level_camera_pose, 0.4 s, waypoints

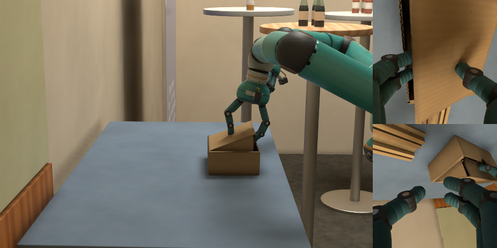R 203 351 1866, -47 72 -51, 58 -19 -80, 23, tips 0 -21 145, 12 19 146, -12 19 147. L 158 414 1674, -22 98 1, -98 -22 2, 51, tips 0 35 146, 12 -33 147, -12 -34 147. Base. Camera 510, 0 23 97, 100 0 0
R551588717453572449558481420023t500500500i500500500m500500500 L540603669478598501402478502051t500500500i500500500m500500500 B500500500

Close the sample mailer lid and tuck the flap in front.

Rm500501500 L543607668480598501402480502039t500498500i500505499m500506498
